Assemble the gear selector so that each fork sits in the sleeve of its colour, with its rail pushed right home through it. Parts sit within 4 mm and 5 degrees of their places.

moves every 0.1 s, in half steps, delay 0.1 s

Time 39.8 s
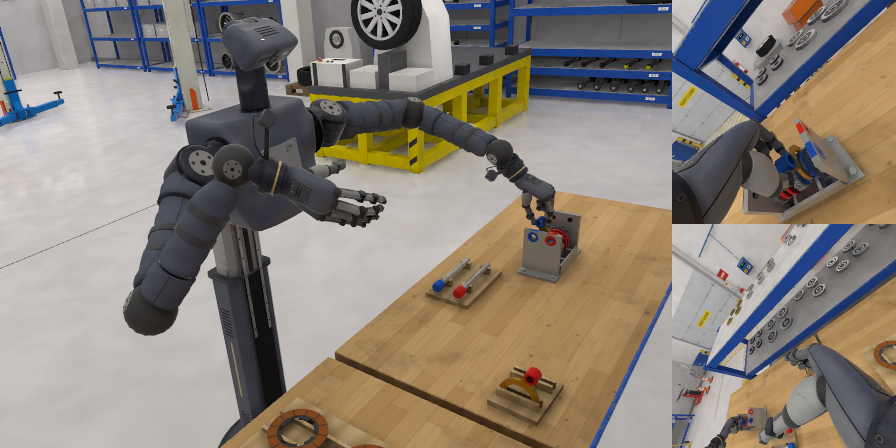C525 R504593488575521562553537424096t515488623i521606624m504606625r487607622l472604602e406638469 L630677608514599499423511563011t515470624i515435626m507455563r490457556l478458551e551611680

L500522500
L500516500
L500514500
hold
L498502499
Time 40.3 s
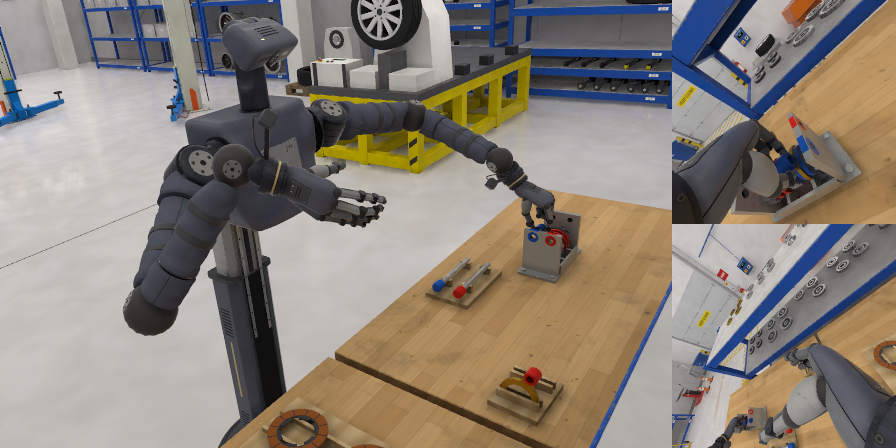C525 R504593488575521562553537424096t515488623i521606624m504606625r487607622l472604602e406638469 L630682608514599499423511563011t515470624i515435625m507455563r490457556l478458551e552613679

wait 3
Lt501493498i501507498
Lt500501500i500501500
Lt500502500i500499500
Lt500503500i500497500
Lt500503500i500496500
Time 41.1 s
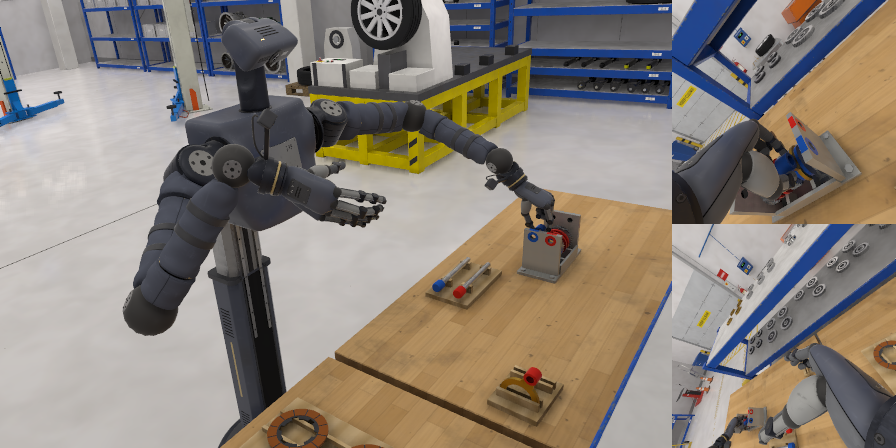C525 R504593488575521562553537424096t515488623i521606624m504606625r487607622l472604602e406638469 L630682608514599499423511563014t515473624i515434626m507455563r490457556l478458551e552613679

Lt500505500i500494500m500501503r500501502l500501501
Li500496500m500501506r500502504l500501503
Lr500501503l500501503
Lm500500506r500501506l501501506
Lm500501505r500501505l501501505
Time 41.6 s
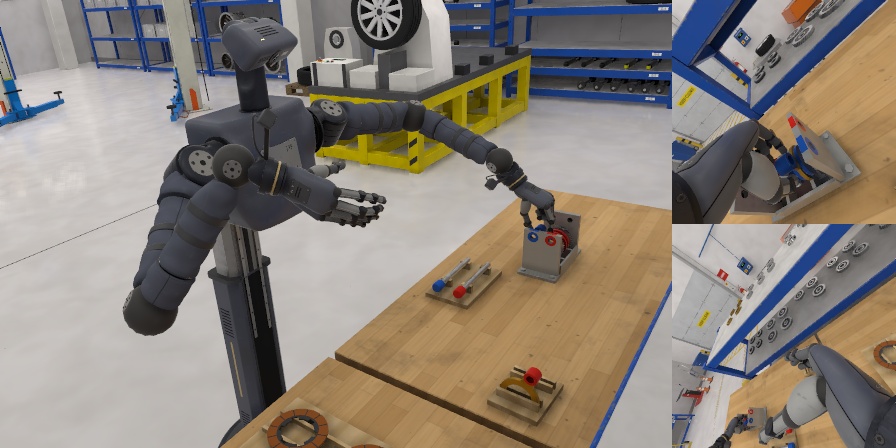C525 R504593488575521562553537424096t515488623i521606624m504606625r487607622l472604602e406638469 L630682608514599499423512563021t515478624i515428626m507456569r490459560l478459554e552613679

L499492502m499501505r500501505
L497476501m499500502
L496458500m500500501r500500502l500500501
L493444501502500501500m500500501
L494442499
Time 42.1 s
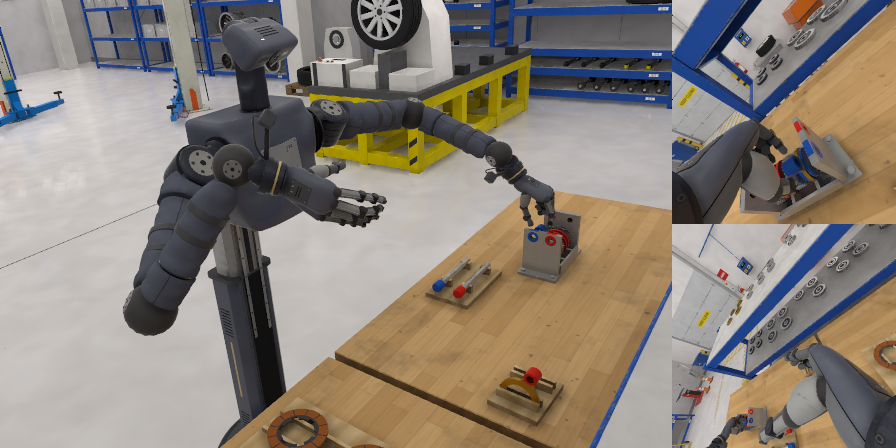C525 R504593488575521562553537424096t515488623i521606624m504606625r487607622l472604602e406638469 L629676608514599499423511563021t515478624i515428626m506457573r490460566l479460559e551611680

L496454500
L497470501
hold
L500498500
L500500500
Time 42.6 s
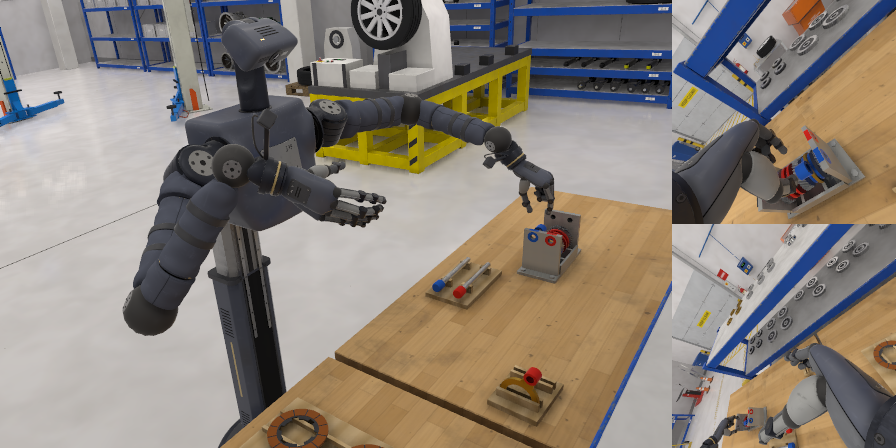C525 R504593488575521562553537424096t515488623i521606624m504606625r487607622l472604602e406638469 L628667608513599499423511563021t515478624i515428626m506457574r490460566l479460559e550608682

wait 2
Lt500501501i500499500m500500501
Lt500508502i501490502m500499510
Lt500520502i504478502m499485535
Lt501527500i504475500m499463547
Lt501526497i506478496m500442538
Li505487497m501456517
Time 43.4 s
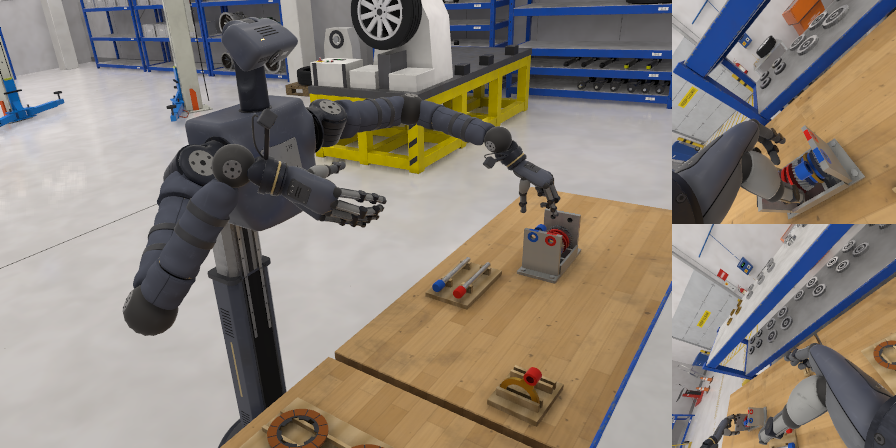C525 R504593488575521562553537424096t515488623i521606624m504606625r487607622l472604602e406638469 L628667608513599499423511563067t515501626i519404627m505435617r490460566l479460559e550608682

Lm501471503
Lm501488499
hold
Lt500498501i501502501m500500499
L493500486498500499500t500487501i500512501m500510500
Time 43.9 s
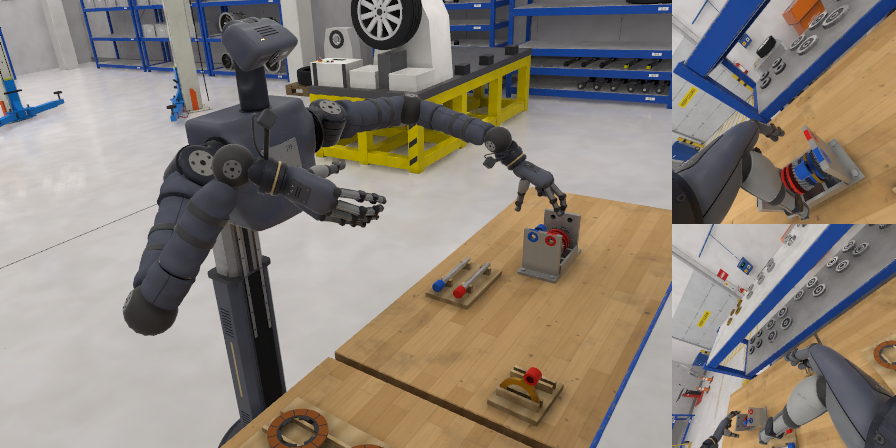C525 R504593488575521562553537424096t515488623i521606624m504606625r487607622l472604602e406638469 L628667608513599499423511563096t515512623i523394624m506394625r490460566l479460559e550608682

L486500463i500515501m500512500
L478500439498502499500t500487501i500512500m500513500
L468500417497502497500i500510499m500512500e520510472
L464502406495500496500i500512500m500512500
L462500401495500497500t500499498i500512500m500512500
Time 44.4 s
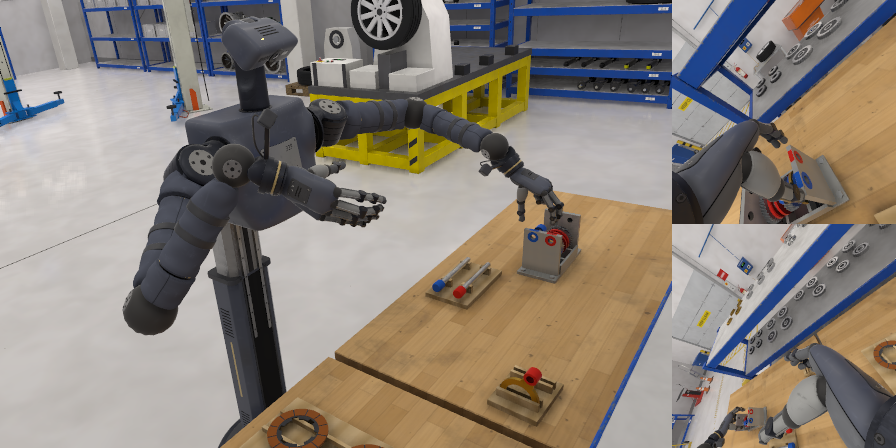C525 R504593488575521562553537424096t515488623i521606624m504606625r487607622l472604602e406638469 L622667593515599497424514563068t515496626i523413625m506412625r490460566l479460559e553610678

L461502403496502498500t500494499i500507500m500512500
L462500401497502497500t500491499i500505500m500505500
L462502401495500496500t500490500i500504500m500505500
L462502401495500497500t499500500i500501500m500501500e523526436
L461502403495502497500t500497500i500503500m500505500r500500499e521524430
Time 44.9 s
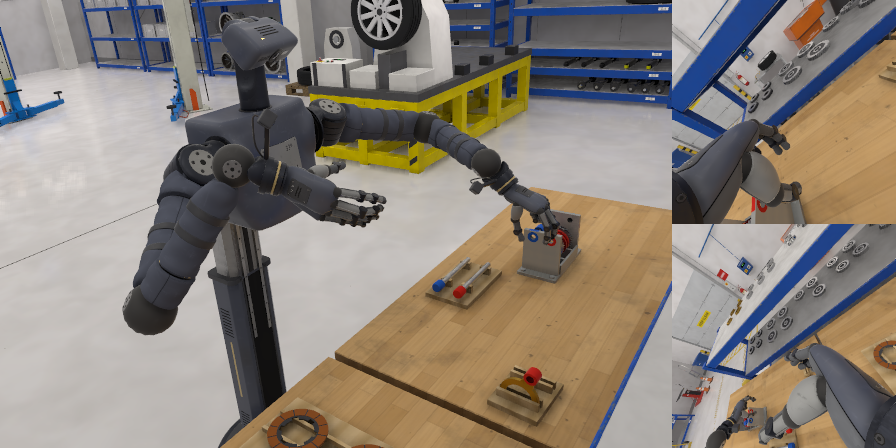C525 R504593488575521562553537424096t515488623i521606624m504606625r487607622l472604602e406638469 L611668565518598492425518563047t515487624i523425625m506424625r490460566l479460559e560618663

L461500403495502497500t500497500i500501500m500501500r499500500e518524427
L462500401495502497500t500495500e515526421
L462500401495502496500t500495500e511522419
L461502403t500495500i500503500m500502500
L461502403497502497500t500498500i501500500m500499500r501500500
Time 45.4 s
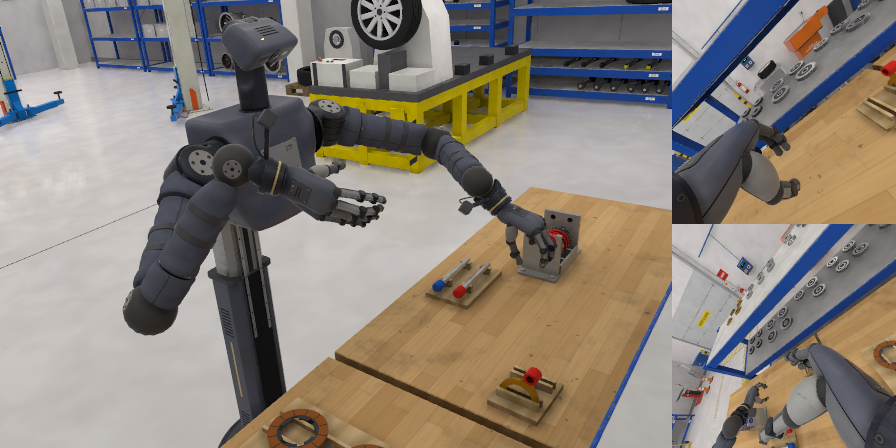C525 R504593488575521562553537424096t515488623i521606624m504606625r487607622l472604602e406638469 L601668537520597488426523563042t515482624i523426625m506426625r489460566l478460559e564625642

L462500401495502497500t500499500i500499500m500499500
L464500402495500497500
L463502404495500496500e487512410
L461502403495502496500e483506408
L462500401495502497500e476506409
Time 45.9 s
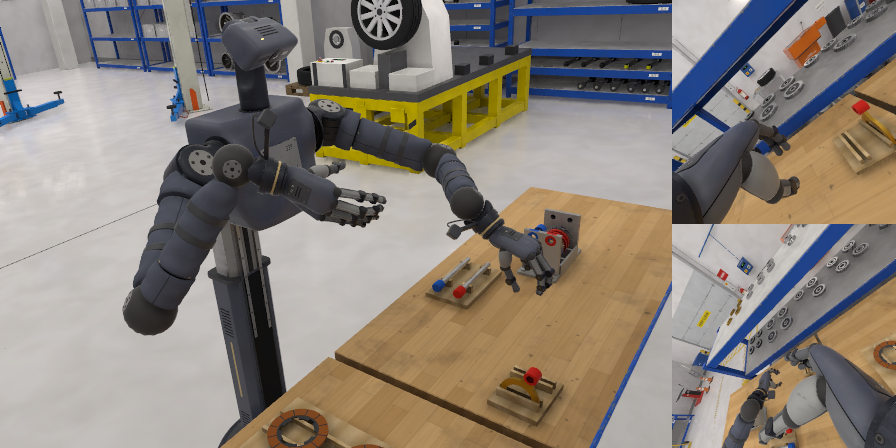C525 R504593488575521562553537424096t515488623i521606624m504606625r487607622l472604602e406638469 L590669510522596484427527563040t515481624i523425625m506425625r490460566l479460559e562630617

L461502403495502497500e470506409
L461500403495500496500e464502411
L461500403495500496500e457498407
L465506404495502497500e451496411
L471518411495502497500e446496417
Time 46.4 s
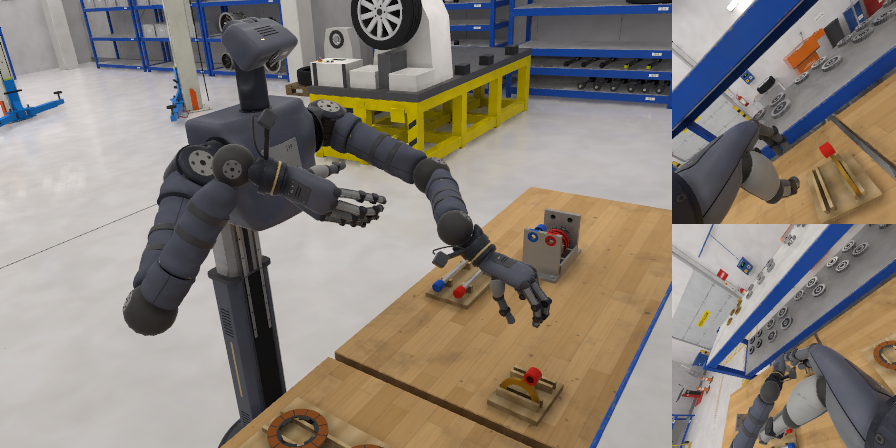C525 R504593488575521562553537424096t515488623i521606624m504606625r487607622l472604602e406638469 L579669482525595480429532563040t515481624i523425625m506425625r490460566l479460559e553630591

L482528434
L495534463496500498500
L504530486e484500482
hold
L502500501
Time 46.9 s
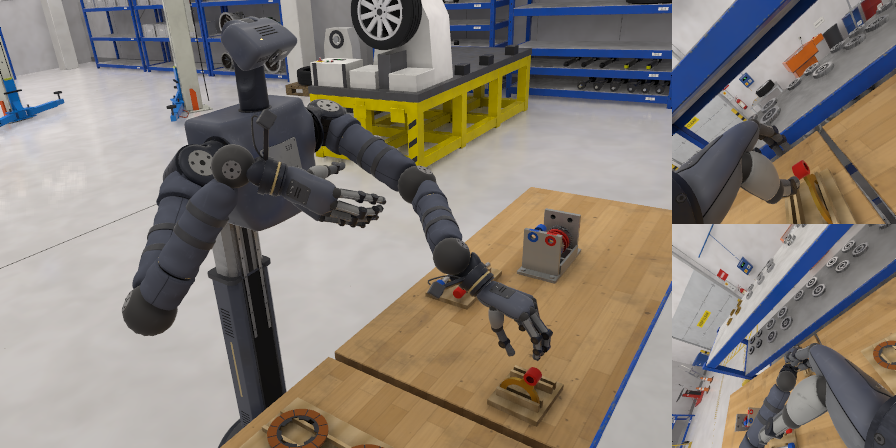C525 R504593488575521562553537424096t515488623i521606624m504606625r487607622l472604602e406638469 L576676469526594477430534562040t515481624i523425625m506425625r490460566l479460559e541630576

hold
hold
hold
hold
L502502501
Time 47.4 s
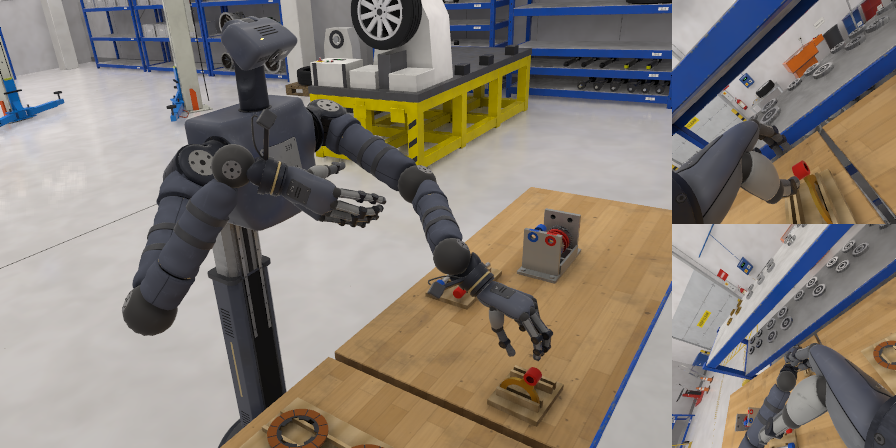C525 R504593488575521562553537424096t515488623i521606624m504606625r487607622l472604602e406638469 L576676469525594477430534562040t515481624i523425625m506425625r490460566l479460559e542630576

L505516498e496496494
L508532493e488494483
L510538492
L510538492
L510534493
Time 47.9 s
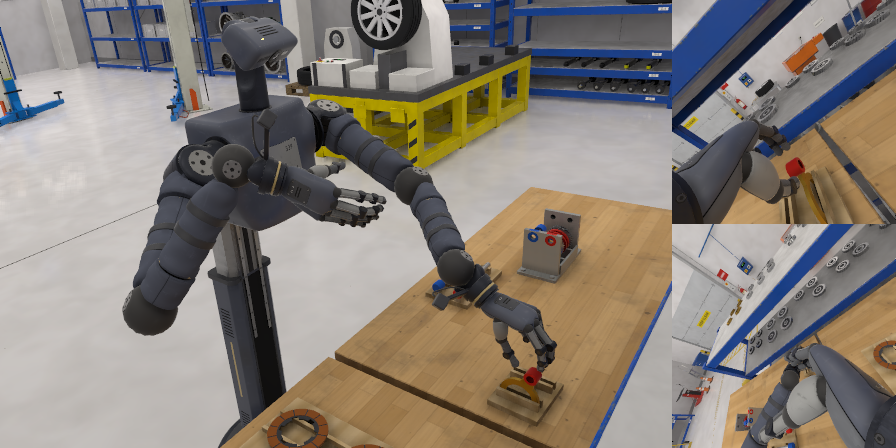C525 R504593488575521562553537424096t515488623i521606624m504606625r487607622l472604602e406638469 L578683468525594477430534562040t515481624i523425625m506425625r490460566l479460559e539629574

L507526494501500498500
L503516497
hold
L500500500
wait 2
Lt500495500i500505500m500505500
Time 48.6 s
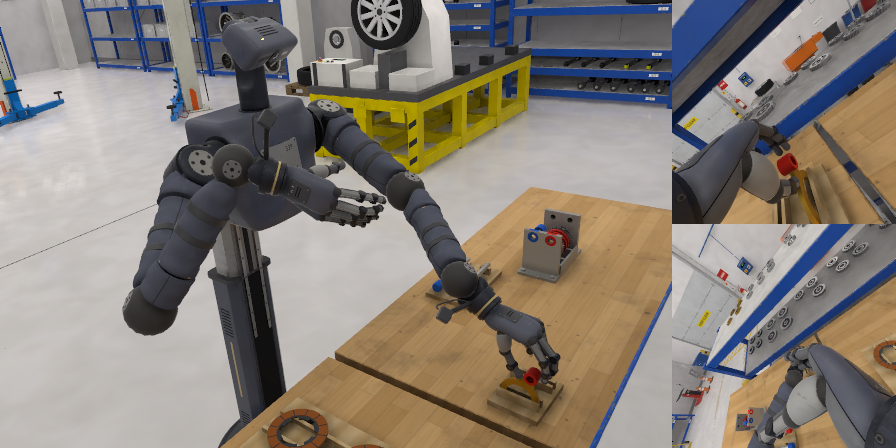C525 R504593488575521562553537424096t515488623i521606624m504606625r487607622l472604602e406638469 L580688467526594478430534562040t515481624i523425625m506425625r490460566l479460559e533631570

hold
Lt500495500i500505500m500505500
Lt500495500i500505500m500505500
Li500505500m500505500
Lt500496500i500505500m500505500
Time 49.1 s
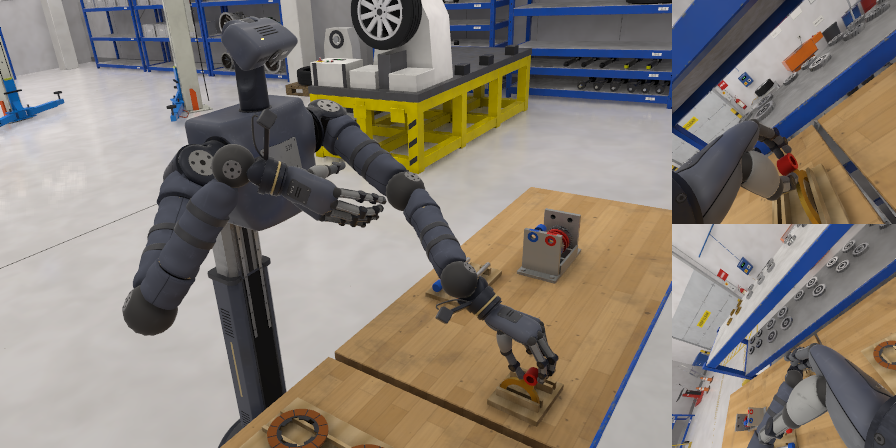C525 R504593488575521562553537424096t515488623i521606624m504606625r487607622l472604602e406638469 L579688467526594478430534562027t515475625i523432625m506432625r490460566l479460559e533631570

Lt500499500i500501500m500501500
Lt500494498i500502499m500502499
Lt501488497i499504499m500504498r500500497l500500498
Lt500492498i500503499m500503498
Lt500492498i500504499m500504498l501500497
Li500505498m500505498r500500497
L500488500t501491498i499506499m500506499l501499498
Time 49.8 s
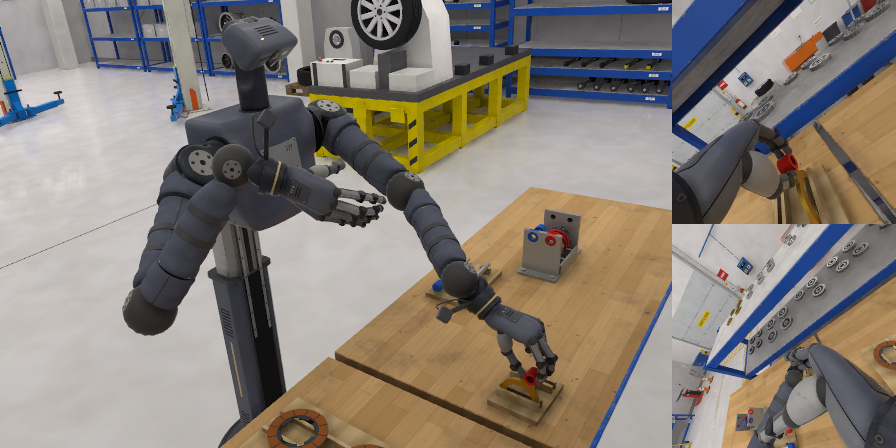C525 R504593488575521562553537424096t515488623i521606624m504606625r487607622l472604602e406638469 L580688467526594478430534562023t515471624i524434625m506434625r491460563l479460557e533631570

L500468500t501490498m500507498r500500497l500500498
L505450509t501488497i499506499r500500497l500500498
L510440520t501485496i499507498m499507498l500500498
L521446545e562484555
L534464575r499499498l500499498e574490583
